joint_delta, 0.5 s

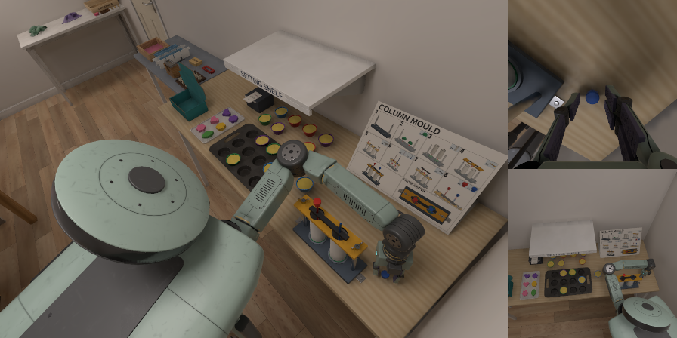R joints 1 106 87 111 74 87 -131, 467 -389 856, 0 0 -100, 32 -95 0, 42. Torso joints 592. Base. Camera 49 -368 1764, 49 48 -73, 54 -82 -18

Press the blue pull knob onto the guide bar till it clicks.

R501492513505512489497500 B500500500
